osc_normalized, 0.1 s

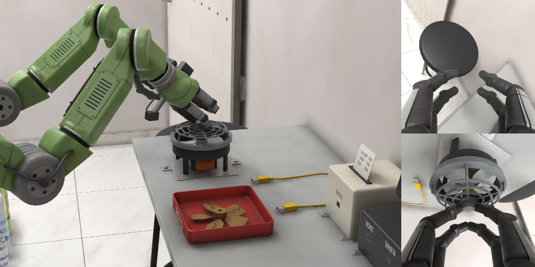R 606 31 119, 65 29 -70, -40 92 0, 16, tips 18 -15 146, 18 17 146, -18 4 142, -18 -5 142. L 586 312 102, 64 16 -75, 69 -55 47, 37, tips 18 26 147, 18 -27 147, -18 -26 147, -18 26 146. Base. Camera 211 -1291 609, 26 90 -36, 96 -28 0

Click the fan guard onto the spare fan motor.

[-0.002, -0.001, -0.017, 0.000, 0.000, 0.000, 0.98, 0.000, 0.000, 0.000, 0.000, 0.000, 0.000, 0.000, 0.000, 0.000, 0.000, 0.000, 0.000, 0.000, 0.000, 0.000, 0.000, 0.000, 0.000, 0.41, 0.000, 0.000, 0.000, 0.000, 0.000, 0.000, 0.000, 0.000, 0.000, 0.000, 0.000, 0.000, 0.000, 0.000, 0.000]
